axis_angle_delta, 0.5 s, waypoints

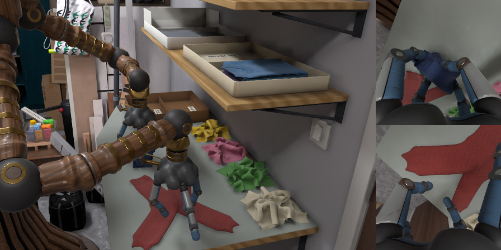R 549 -430 888, 0 0 -100, 98 18 0, 45, tips 0 -33 179, 146 0 157, 0 32 179, -146 0 157. L 486 8 880, 0 0 -100, 5 100 0, 26, tips 0 20 179, 55 0 179, 0 -26 179, -55 0 179. Camera 379 -1275 1552, 21 89 -41, 98 -22 3

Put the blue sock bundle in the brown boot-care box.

right position: 0.0 0.0 0.0; gripper: 4.5; thumb: 0.0 0.0 0.0; index: 0.0 0.0 0.0; middle: 0.0 0.0 0.0; ring: 0.0 0.0 0.0
left position: 1.5 19.2 3.0; rotation: -0.01 -0.87 0.50 4.5; gripper: 2.5; thumb: 0.0 -0.1 0.0; index: 0.0 0.0 0.0; middle: 0.0 0.2 0.0; ring: -0.1 0.0 0.0
